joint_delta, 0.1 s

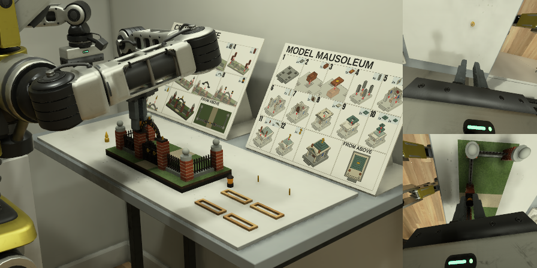R joints 101 12 -96 101 -80 85 161, 369 18 115, 0 0 -100, 96 28 0, 15. L joints 115 69 -106 116 101 -93 -44, 379 300 150, 0 0 -100, -100 0 0, 16. Torso joints 399. Base. Camera -445 -1271 618, 58 74 -33, 78 -63 -3

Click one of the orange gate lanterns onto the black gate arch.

R490498491498491492500485 L499499500497500500498500 B500500500
